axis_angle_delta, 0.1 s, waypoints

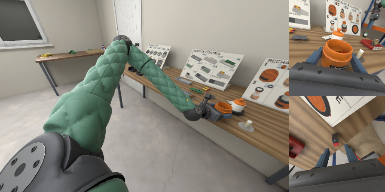R 985 -501 117, -8 -9 -99, 75 -66 0, 48. L 750 34 42, 84 -52 -17, -53 -85 0, 83. Base. Camera 129 59 426, 62 57 -54, 67 -74 -1

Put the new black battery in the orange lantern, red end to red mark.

right position: 0.0 -0.1 -0.4; rotation: -0.61 -0.58 0.53 0.1
left position: 0.0 0.0 0.0; rotation: 0.18 0.46 0.87 0.7; gripper: 7.3
